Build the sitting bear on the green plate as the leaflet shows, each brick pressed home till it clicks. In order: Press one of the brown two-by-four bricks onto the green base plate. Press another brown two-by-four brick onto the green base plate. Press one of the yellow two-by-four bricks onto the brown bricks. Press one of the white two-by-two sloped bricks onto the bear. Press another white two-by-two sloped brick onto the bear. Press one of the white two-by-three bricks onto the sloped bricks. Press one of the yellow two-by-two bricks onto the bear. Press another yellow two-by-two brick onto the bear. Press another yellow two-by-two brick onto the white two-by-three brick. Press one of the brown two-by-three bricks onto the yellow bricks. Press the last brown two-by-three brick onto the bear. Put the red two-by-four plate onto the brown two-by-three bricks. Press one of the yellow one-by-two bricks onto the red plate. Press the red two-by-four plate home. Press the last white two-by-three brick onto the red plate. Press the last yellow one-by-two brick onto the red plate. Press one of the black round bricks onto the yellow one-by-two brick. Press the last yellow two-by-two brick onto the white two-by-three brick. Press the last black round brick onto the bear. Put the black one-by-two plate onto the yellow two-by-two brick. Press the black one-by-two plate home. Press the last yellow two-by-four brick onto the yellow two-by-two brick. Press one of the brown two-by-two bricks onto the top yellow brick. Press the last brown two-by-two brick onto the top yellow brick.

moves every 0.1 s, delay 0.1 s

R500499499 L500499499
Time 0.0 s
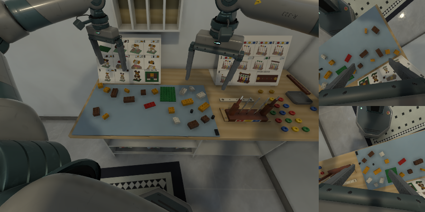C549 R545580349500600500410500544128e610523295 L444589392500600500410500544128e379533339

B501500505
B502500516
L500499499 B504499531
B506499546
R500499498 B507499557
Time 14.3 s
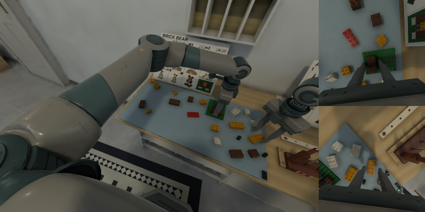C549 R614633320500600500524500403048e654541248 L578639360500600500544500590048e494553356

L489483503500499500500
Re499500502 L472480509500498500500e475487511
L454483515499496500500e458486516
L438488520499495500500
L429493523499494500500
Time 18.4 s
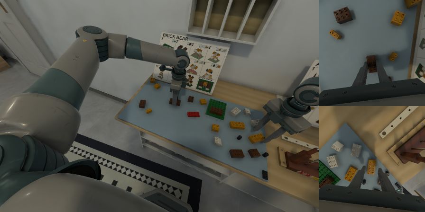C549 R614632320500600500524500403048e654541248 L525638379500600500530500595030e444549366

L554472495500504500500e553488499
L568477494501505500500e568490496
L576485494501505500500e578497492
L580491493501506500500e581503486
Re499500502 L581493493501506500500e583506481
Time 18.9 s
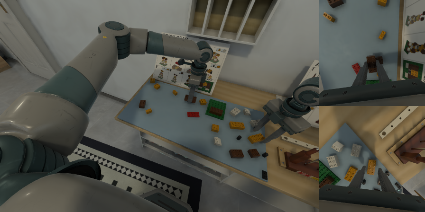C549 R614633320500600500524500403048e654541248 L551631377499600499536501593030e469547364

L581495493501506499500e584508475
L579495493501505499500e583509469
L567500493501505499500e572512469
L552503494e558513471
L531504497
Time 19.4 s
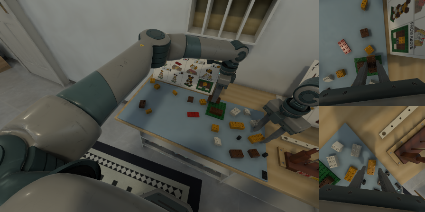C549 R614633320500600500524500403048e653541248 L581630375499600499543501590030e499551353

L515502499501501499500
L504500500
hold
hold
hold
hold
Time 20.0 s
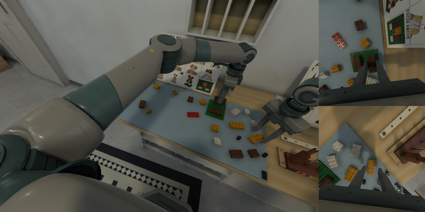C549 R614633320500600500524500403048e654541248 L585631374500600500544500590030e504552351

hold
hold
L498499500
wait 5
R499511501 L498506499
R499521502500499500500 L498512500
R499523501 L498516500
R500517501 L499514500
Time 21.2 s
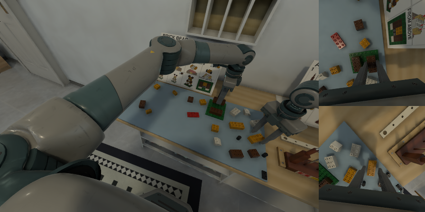C549 R614638320500600500524500403048e653544250 L585634375500600500544500590030e504554351

L499510499
R499503499500500500460 L499506499
R499501499500500500460 L499505499
R499502500500500500461 L499506499
L499510499
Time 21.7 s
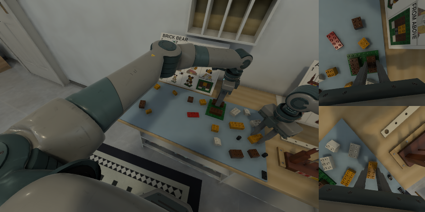C549 R614640320500600500525500403030e653545250 L585638375500600500544500590030e504556350

L498513499
L498514499
hold
hold
hold
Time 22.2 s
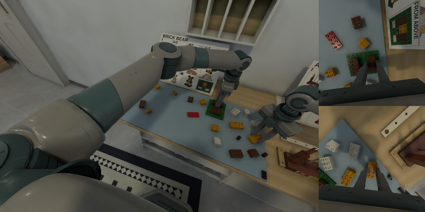C548 R615641321500600500525500403030e654545251 L585639375500600500543500590030e505557351

L498505499
L498501499
L498500499
L498499499500500500518
hold
hold
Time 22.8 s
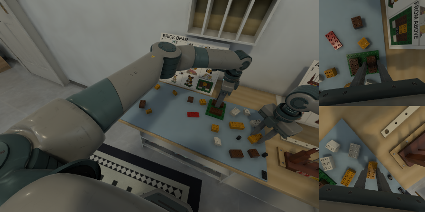C549 R614640320500600500525500403030e653545250 L585639375500600500543500590048e504557351

hold
hold
hold
L499497500
L497487499
R499500501 L493477497500499500500
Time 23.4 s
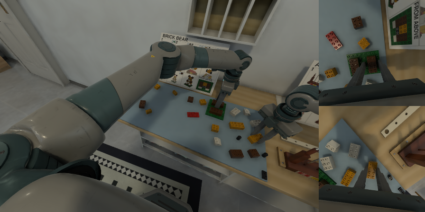C549 R614640320500600500525500403030e653545250 L585638375500600500543500590048e504556351

R498491506500498500500 L477473489500497500500
R497482516500494500500e497498507 L459476479499495500500e453479524
R492474536501487500500e485490528 L443483466499493500500e440479528
R486473554500479499500 L436490454499492500500
R477479568500472499500 L441496441499490500500
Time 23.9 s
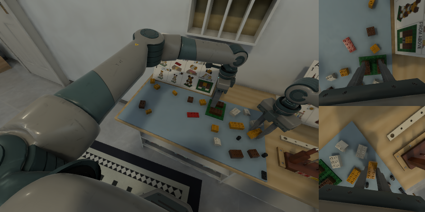C549 R613634330499600500536500407030e650543257 L570630366500600501537499593048e485548360

R468486573500468499500 L451500431499489500500
R458491571501466500500 L471501422499488501500e486496504
R448493566502466500500 L490503417499488501500e510497497
R439495558502466500500 L510503416498489501500e535498489
R434497550502467500500 L523505420498490501500e548504484
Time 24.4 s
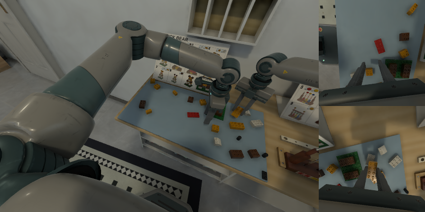C549 R596630358500600499574500433030e631543282 L559630336501600501522499598048e480545361

R439501538501472500500 L527507434499492501500e549506482
R450504526501479500500 L524509450499494500500
R467504515501487500500 L515508470
hold
hold
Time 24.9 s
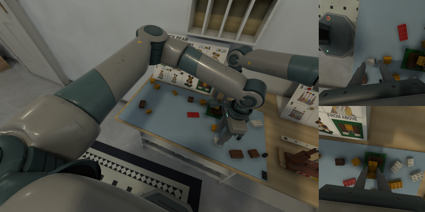C549 R578631369500600500590500456030e617546295 L568633317500600500514500599048e494547356

L501500497
hold
L500499499
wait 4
L500499499
hold
hold
hold
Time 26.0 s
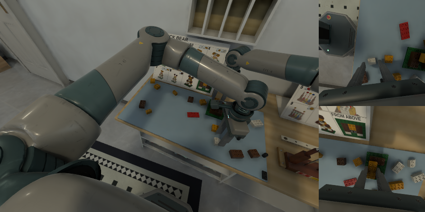C549 R578631369500600500590500457030e616546295 L568633317500600500514500599048e495547355

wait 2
R500501499 L500511499
R500502500 L500520499
R500504500 L499522499
R500504500 L499516500
R499505499 L499508499
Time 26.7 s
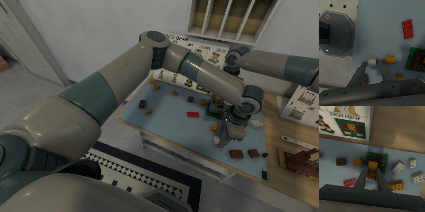C549 R578633369500600500590500457030e616547295 L568639317500600500514500599048e495551355

R499505499 L499503499500499500460
R499507499 L500502499500499500460
R499511499 L500502500500500500460
L500502500500500500490
L500501500500500500490
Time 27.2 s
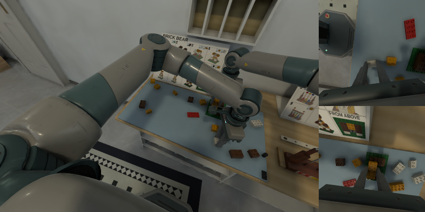C549 R578634370500600500590500456030e616548296 L568641317500600500513500599030e496553356

L500501500500500500490
hold
hold
R499507499
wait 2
R499503499
R499500499
R499499499
R499499499500500500518
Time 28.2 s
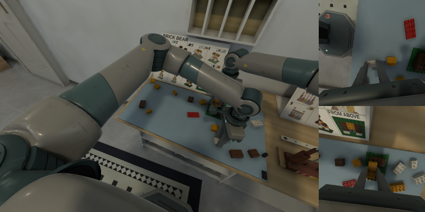C549 R578634369500600500590500456030e616548295 L568640317500600500513501599030e496552355

hold
L499501500
hold
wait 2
R500497500
R501489500500501500500
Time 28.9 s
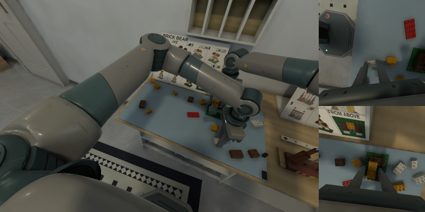C549 R578634369500600500590500456048e616548295 L568640317500600499513501599030e496552355

R506480502500504500500 L500500501
R520476508500515500500 L501492506500501500500
R536479514500528500500 L504482513501503500500
R551488515500540500500 L509473529500507500500
R560496510500548500500 L514469544500510500500
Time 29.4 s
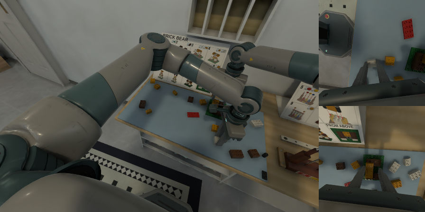C549 R585627372500600500580500440048e617545294 L569638319500600500515500599030e495550356

R564504500500552499500 L519472558500512500500
R563509490500553499500 L521476565500514500500e499493500
R560511476500554499500 L522480568501515499500e504495498
R556512467501552499500 L521483568501515499500e510496495
R546512464500545500500e534501468 L518490558501513499500
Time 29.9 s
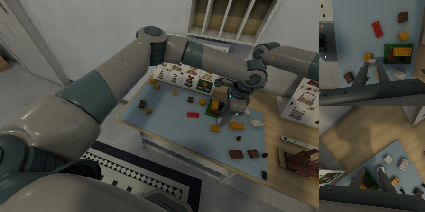C549 R611630370500600500519500402048e628546285 L577628343499600499533501594030e495547355

R534511468500534500500e527503473 L514496546501510499500
R520506478500521500500e516501484 L509499528
L503501514
hold
L499499502501501500500
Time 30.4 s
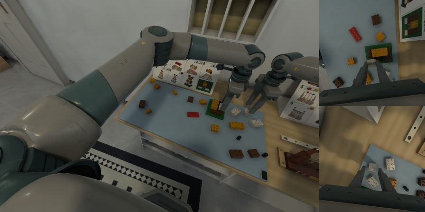C549 R622633360500600501482500402048e636545277 L582626358500600499543501590030e497547354

L499499500
hold
hold
hold
hold
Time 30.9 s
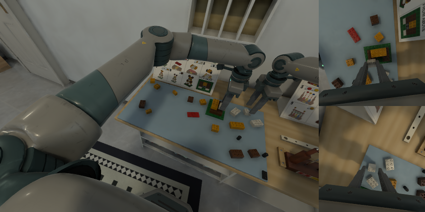C549 R622633360500600500481500402048e636545277 L582626358500600500544500590030e498547354

hold
hold
R498499500
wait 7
R499510499500501500500 L499506500
R499519499500502500500 L499512501
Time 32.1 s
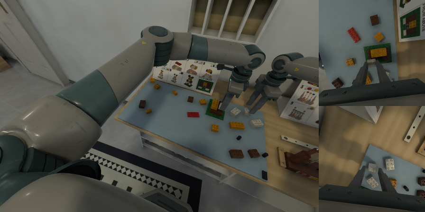C549 R622634360500600500481500402048e635545278 L582627358500600500544500590030e498547354

R499521499 L498516501
R500515499 L498515501
R499508499 L497511500
R499503499500500499460 L498507500
R499501499500500499460 L498505499
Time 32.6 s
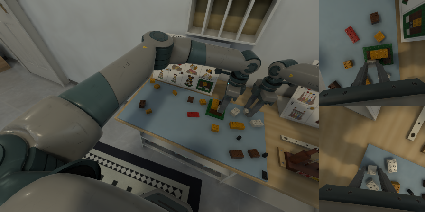C549 R622640360500600500480500402037e635549278 L582632358500600500544500590030e498550354

R499501499500500500463 L498505500
L499507500
L499510500
L499511500
hold
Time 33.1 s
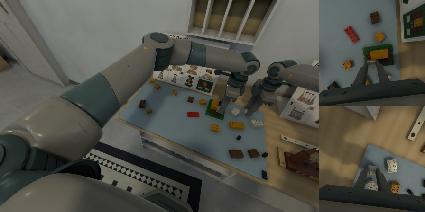C548 R622640360500600500480500402030e635550279 L582633359499600501544500590030e499551354

hold
L496503501
L493497502
L493495502
hold
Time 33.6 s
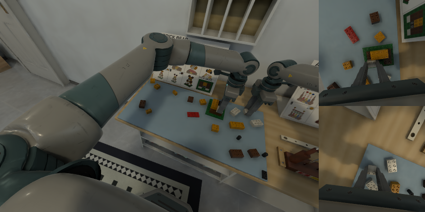C549 R622640360500600500480500402030e635549279 L581633359500600500544500590030e497551355

L498496500
L499500499
L499503500
L499506500
L499508500
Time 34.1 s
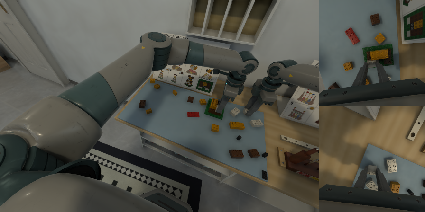C549 R622640360500600500480500402030e635549279 L580633359500600500544500590030e496551355

L499509499
L499510499
hold
hold
L499503499
L499500499
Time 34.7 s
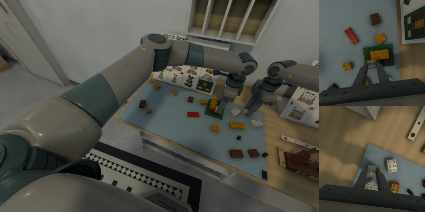C549 R622640360500600500480500402030e635549279 L581634360500600500544500590030e497552355

hold
L499499499500500500518
hold
hold
hold
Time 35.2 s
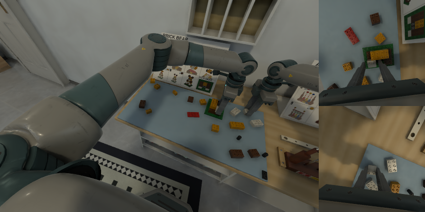C549 R622640360500600500480500402030e635549279 L580634359500600500544500590048e497552355

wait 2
L499497500
L498487500
L495475503
L482468511500502499500e483480508
L466469522500504499500
L448479533500506500500
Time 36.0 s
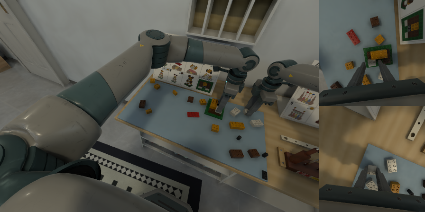C549 R622640360500600500480500402030e635549279 L578626361500600500545500589048e491546357

L437490541499507500500
L430499545499508500500e438501519
R499500500 L427504547499508500500e437502516
R498491501500501500500 L426505547500508500500
R494480502 L426506547500509501500
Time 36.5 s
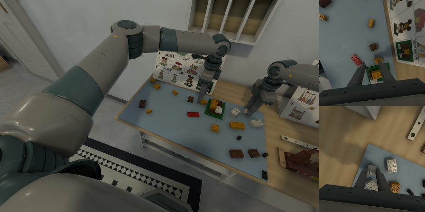C549 R622640360500600500480500402030e635549278 L552624378501600500554500584048e466545365

R482469507500504500500 L426506547500509501500
R468465511500506500500 L426506547500509501500e447507503
R454469516500509500500 L426506547500508500500e447505500
R445475520500511499500 L426507547500508500500e451504498
R440482522500513500500 L427508546501508500500
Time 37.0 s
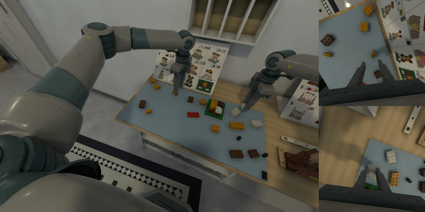C549 R612629364500600500472500404030e630543284 L523627398500600499564500577048e442548366

R440486522500513500500 L431509545501508500500
R449492518500511500500 L443513536501507500500
R461499513500508500500 L458516526
R476502508 L476513514
L489507506501501501500
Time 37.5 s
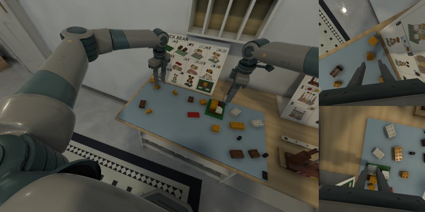C549 R591625372501600500458500409030e618541293 L499632413501600499571500571048e430551364

R496500500501501501500 L497501502
hold
hold
L500499499500500500500
hold
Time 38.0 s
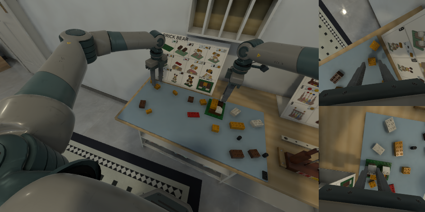C549 R589626373500600500457500410030e618541293 L498633415500600500571500570048e429552365

R501499499
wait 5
R501499498 L501498498
hold
R502499498
hold
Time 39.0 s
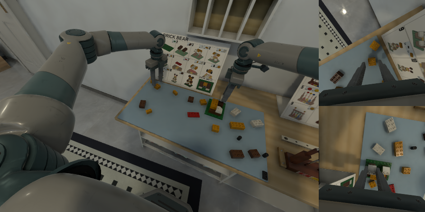C549 R589626372500600500457500410030e618541293 L498633415500600500571500570048e430552364

hold
hold
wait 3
R497506500
R495513501500501500500
R494516501
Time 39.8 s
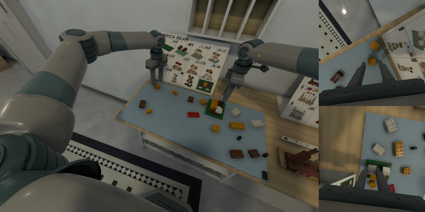C549 R589628373500600500456500410030e617542294 L498633415500600500571500570048e430552365

R496515501
R498511500
R499508499
R500505499
R500505499
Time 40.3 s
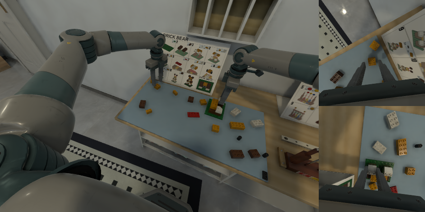C549 R588633373500600500456500410030e616545295 L498633415500600500571500570048e430552364

R500507499
R500510498
hold
R500508498500500500500
hold
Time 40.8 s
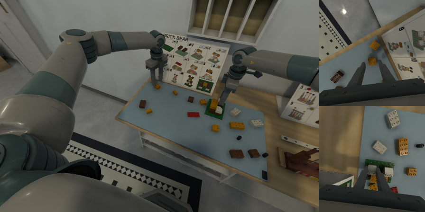C549 R588634374500600500456500410030e616546295 L498633415500600500571500570048e430552365

hold
R500503498
R500500498
hold
R500499498500500500518
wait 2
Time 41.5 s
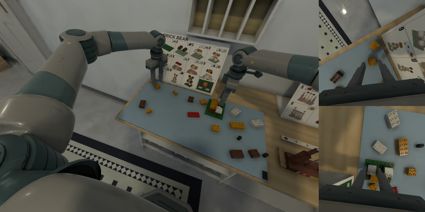C549 R588634373500600500456500410048e616546295 L498633415500600500571500570048e430552364

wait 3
R501498499
R502491498500498500500
R504483496500493500500
R511481490500481500500
R519484484500468500500
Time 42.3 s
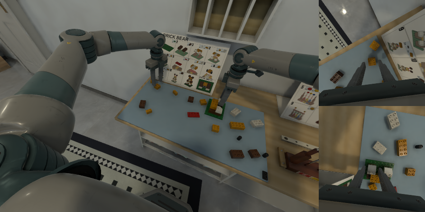C549 R588631373500600500460500408048e618544293 L498633414500600500571500570048e430552364

R526491480500457500500
R529496477500451500500
R530503476500448500500
R530509476500449500500
R526514478500455500500
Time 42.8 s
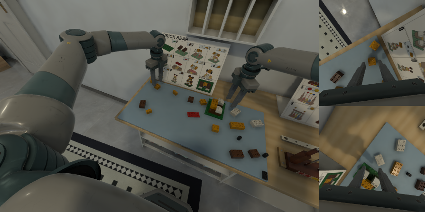C549 R599628365500600500520500402048e629544285 L498633415500600500571500570048e429552365

R520514483500465500500
R513510489500477500500
hold
hold
hold
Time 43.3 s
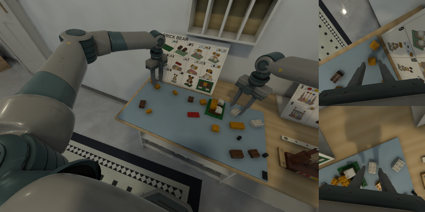C549 R605633360500600500557500418048e633547281 L498633415500600500571500570048e429552365

hold
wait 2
R500510498
R500520498
R500522498
R500516499
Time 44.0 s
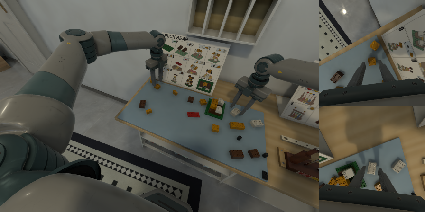C549 R605637359500600500557500418048e633549281 L498633415500600500571500570048e429552365

R500508499
R500503499500500500460
R500502499500500500460
R500502499500500500460
hold
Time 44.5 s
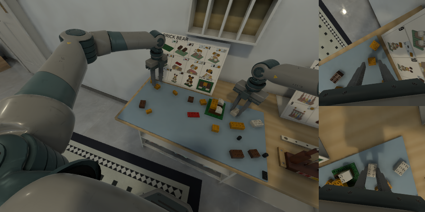C549 R605640360500600500557500418030e633551281 L498633415500600500571500570048e430552365

hold
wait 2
R496491500500505500500
R490480502500511500500
R479465506500523500500
R469457509500534500500
